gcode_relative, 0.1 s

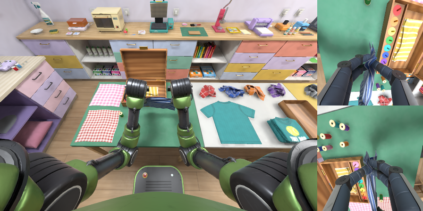R 521 -94 995, 14 0 -99, -99 5 -14, 0, tips 0 -6 144, 12 5 146, -12 5 146. L 522 92 994, 14 0 -99, 99 4 14, 0, tips 0 7 143, 12 -6 147, -12 -5 147. Base. Head 0 55. Camera 106 0 1533, 57 0 -82, 0 -100 0

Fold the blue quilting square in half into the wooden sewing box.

T1 G91 G1 X0.0 Y0.3 Z0.0
T2 G91 G1 X0.0 Y0.3 Z0.0
M100 (base) 0.0 27.6 0.0
